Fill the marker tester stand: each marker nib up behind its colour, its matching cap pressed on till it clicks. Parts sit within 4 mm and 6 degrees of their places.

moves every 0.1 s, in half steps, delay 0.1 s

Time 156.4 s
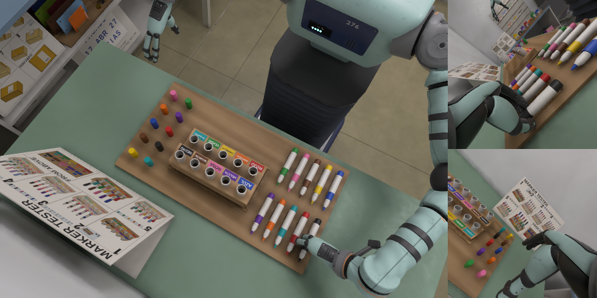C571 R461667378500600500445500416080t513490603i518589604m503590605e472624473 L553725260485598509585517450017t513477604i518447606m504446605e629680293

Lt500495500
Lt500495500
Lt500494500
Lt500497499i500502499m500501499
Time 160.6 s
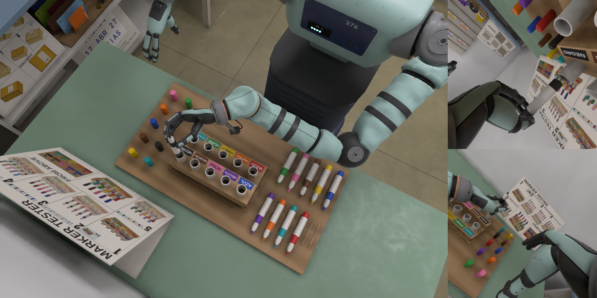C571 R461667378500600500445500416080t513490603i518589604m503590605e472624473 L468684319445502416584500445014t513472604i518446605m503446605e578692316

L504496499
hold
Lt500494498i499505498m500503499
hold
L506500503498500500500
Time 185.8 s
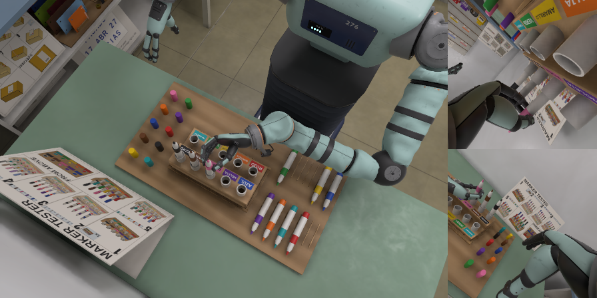C571 R461667378500600500445500416080t513490603i518589604m503590605e472624473 L490694307445500416584502445014t512472605i518446606m504445605e601698306

L507496505t500501500i500498500m500497500
L514490512502500500500t500502500i500497500m500497500
L524484518509498497500t500507500i500495500m500495500
L532480517515498492500i500497499m500497500
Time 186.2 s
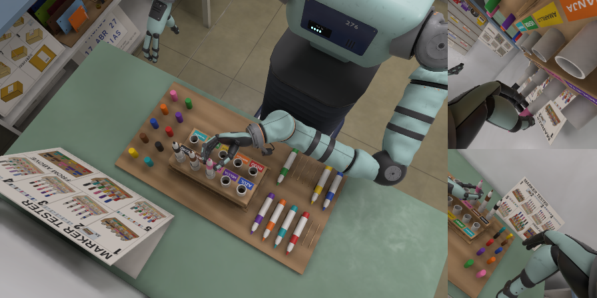C571 R461667378500600500445500416080t513490603i518589604m503590605e472624473 L491693308445500416584502445018t512474605i518443606m504442605e602698306

L538480504524498487500i500500499m499500500e515478480
L540480488531498484500i500501500m500502500
L540482474535498483500
L540486465535498483500
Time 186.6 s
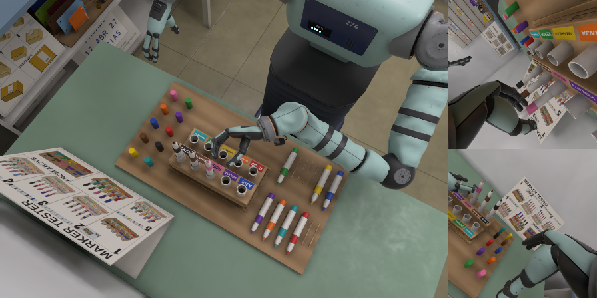C571 R461667378500600500445500416080t513490603i518589604m503590605e472624473 L498690309447519417585504447026t512480605i518441605m503440605e606695302

L536492461535498483500
L533496458535500485500
L531500456535500485500
L531502456535500483500
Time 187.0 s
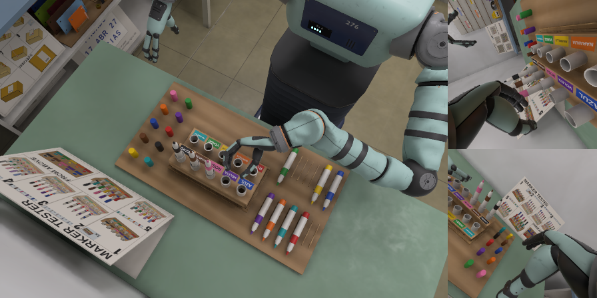C571 R461667378500600500445500416080t513490603i518589604m503590605e472624473 L506690301452547426586507449026t512480605i518441605m504441605e613686296

L531508458535500483500
L529512458535502485500
L526518459537504485500
L526520461537504485500
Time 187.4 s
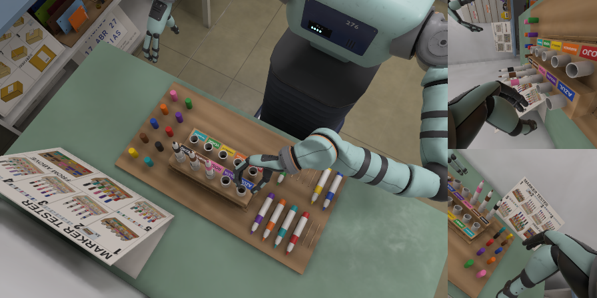C571 R461667378500600500445500416080t513490603i518589604m503590605e472624473 L512693292459570442586510451026t512480605i518441605m504441605e621677291

L524524463535504485500
L521528465535504485500
L519534468535504483500
L518536472535506483500
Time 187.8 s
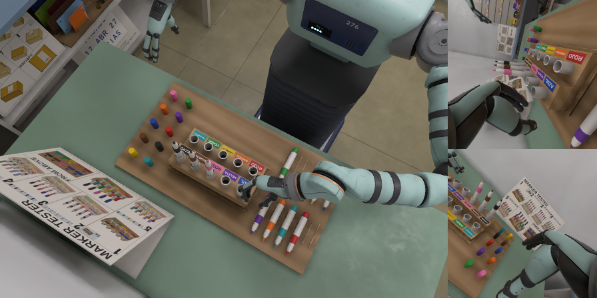C571 R461667378500600500445500416080t513490603i518589604m503590605e472624473 L517700284466587464586514451026t512480605i518441605m504441605e624671290

L515538478535506485500
L513542482533506485500
L511542483533506485500
L508538487531508484500
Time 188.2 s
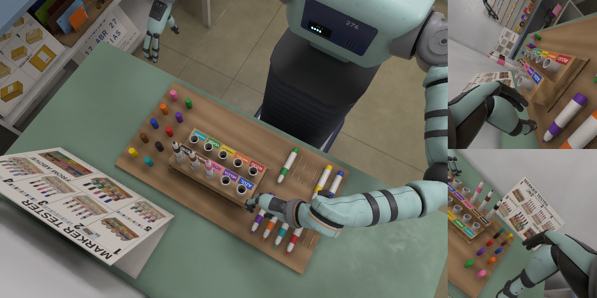C571 R461667378500600500445500416080t513490603i518589604m503590605e472624473 L521710279476597490586516451026t512480605i518441605m504441605e620674291

L507528493522506489500
L505518497513502494500
L504508499505502497500
L504500501500500498500
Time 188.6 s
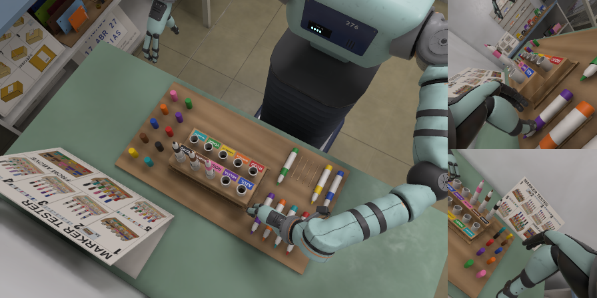C571 R461667378500600500445500416080t513490603i518589604m503590605e472624473 L522717278484598508585518451026t512480605i518441605m504441605e613676292

L502496502
L502496502500500500500
hold
L502498500
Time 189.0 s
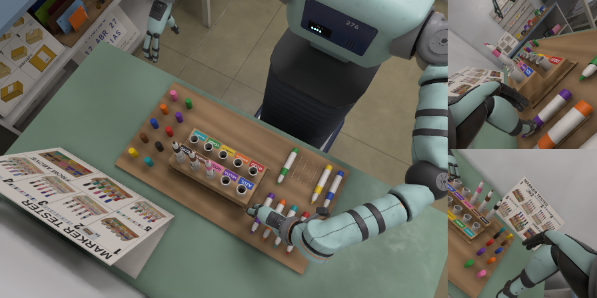C571 R461667378500600500445500416080t513490603i518589604m503590605e472624473 L522717278485598509585517450026t512480605i518441605m504441605e613676292

L502506500
L502516502
L502526502
L502530500
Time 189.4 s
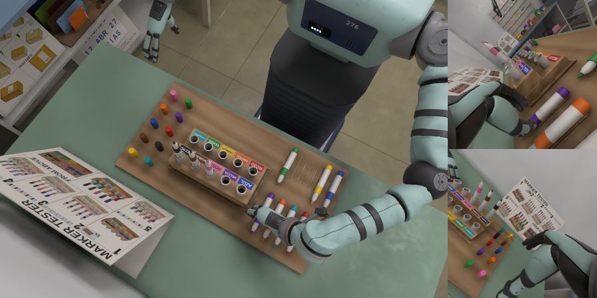C571 R461667378500600500445500416080t513490603i518589604m503590605e472624473 L522720278485598509585517450026t512480605i518441605m504441605e612678293

L504524501
L504516501
L502508500t500501500
Lt500503500
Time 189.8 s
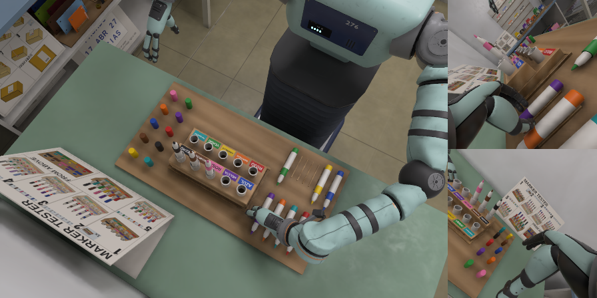C571 R461667378500600500445500416080t513490603i518589604m503590605e472624473 L522725278485598509585517450023t512477605i518441605m504441605e611681294

L504500501t500504500
Lt500505500
hold
Lt500500501i500503500m500502500
Lt500497501i500506500m500505500
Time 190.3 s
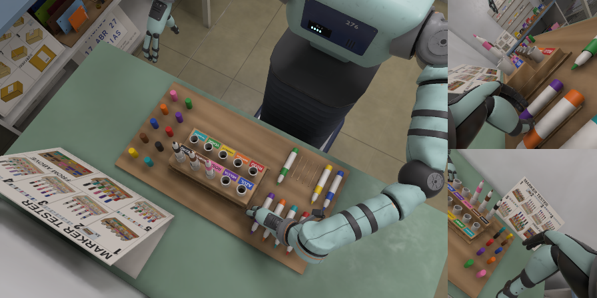C571 R461667378500600500445500416080t513490603i518589604m503590605e472624473 L522725278485599509585517450023t512477604i518441605m504441605e611681294

hold
Lt500495500i500506500m500505500
Lt500495500i500501500m500505500
Lt500494500m499500500
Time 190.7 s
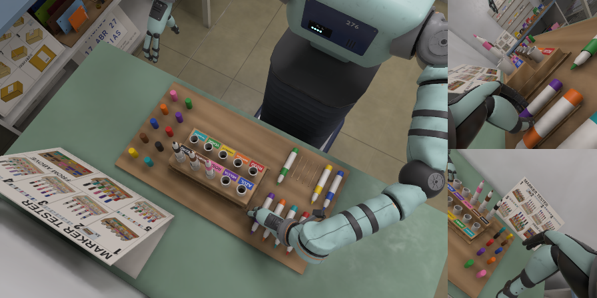C571 R461667378500600500445500416080t513490603i518589604m503590605e472624473 L522725278485599509585517450017t512475605i518446606m504445605e611681294

Lt500497499i499504499m500501499
Lt501493497i499508498m500502498
Lt501493497m500504499
L502492500498500502500
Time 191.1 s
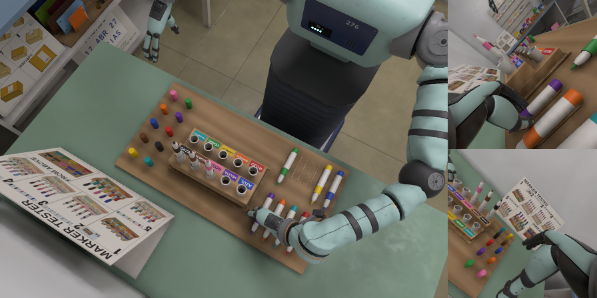C571 R461667378500600500445500416080t513490603i518589604m503590605e472624473 L522725278485599509585517450014t512473605i518446606m503446605e611681294

L504482503495498503500
L503466505487496506500m500502499
L503456509478496509500
L504452513474494514500
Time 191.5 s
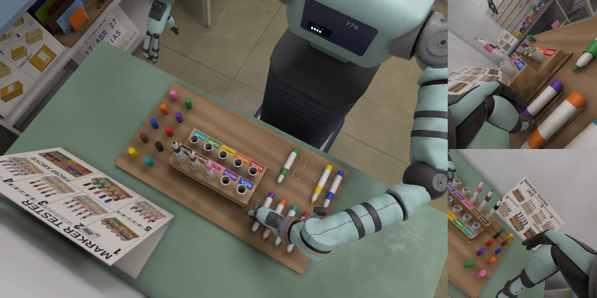C571 R461667378500600500445500416080t513490603i518589604m503590605e472624473 L522722278483598503585516451014t512474604i518448606m503447605e614680293

L504450517471494516500
L501450520469494516500
L500454524467494515500
L498456526467494515500
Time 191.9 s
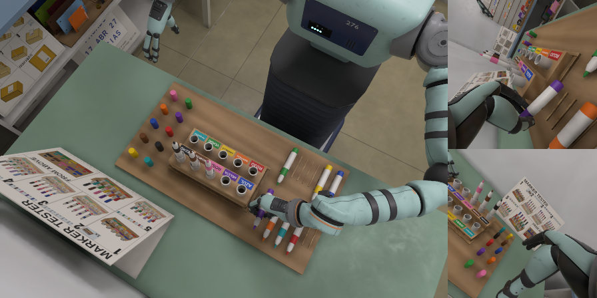C571 R461667378500600500445500416080t513490603i518589604m503590605e472624473 L522712280473594480586515451014t512474604i518448606m503447605e624676291

L498456528467496515500
L498456530467498515500
L496460530468498513500
L493462531468496513500
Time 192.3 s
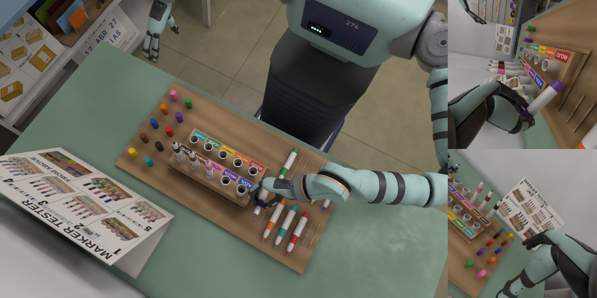C571 R461667378500600500445500416080t513490603i518589604m503590605e472624473 L521702285464583457586512451014t512474604i518448606m503447605e628673291

L491462533465496515500
L489462533465498515500
L487462532465500515500
L485466532467500515500
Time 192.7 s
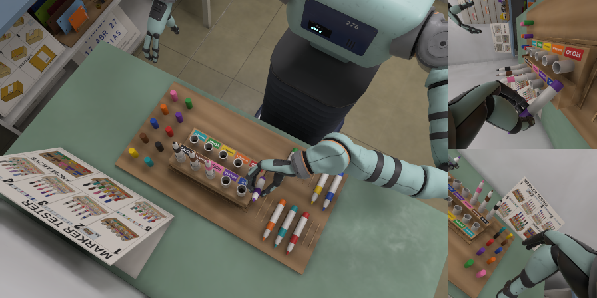C571 R461667378500600500445500416080t513490603i518589604m503590605e472624473 L518693292457565437586508450014t512474604i518448606m503447605e627677292

L481470532467500515500t500492498
L475472531465500515500
L470476528465500515500
L466482523467502515500
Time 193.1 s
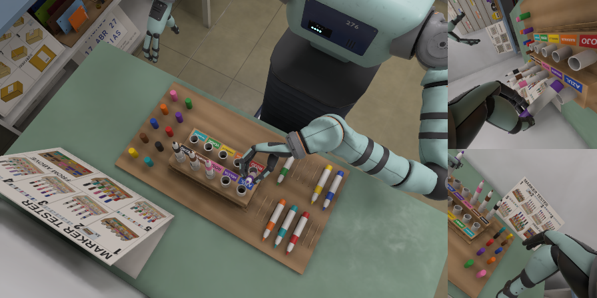C571 R461667378500600500445500416080t513490603i518589604m503590605e472624473 L513686298451541423586505448014t512474604i518448606m503447605e620683294

L463486517467502515500
L460494508467502515500
L461500502469504516500
L472502500478504513500
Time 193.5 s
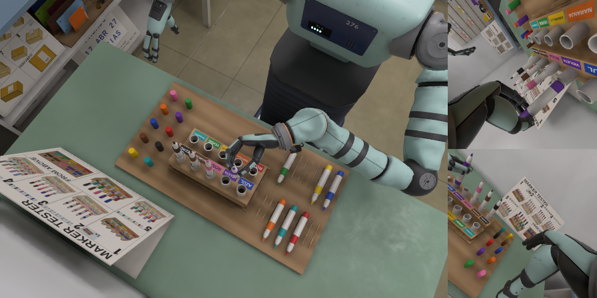C571 R461667378500600500445500416080t513490603i518589604m503590605e472624473 L504683301447516416585501447014t512474604i518448606m503447605e612690298

L484502498487502508500
L494500499493500503500
hold
hold
